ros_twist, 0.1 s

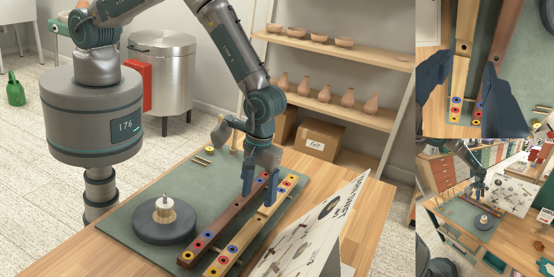R 673 -91 83, -2 0 -100, -100 6 2, 52. Base. Camera 964 -811 654, -45 75 -48, 84 54 8

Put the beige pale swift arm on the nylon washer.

twist: {linear: {x: 0.073, y: 0.068, z: -0.019}, angular: {x: 0.01, y: -0.03, z: 0.16}}
gripper: {position: 0.052}
cmd_vel: {linear: {x: 0.000, y: 0.000}, angular: {z: 0.00}}
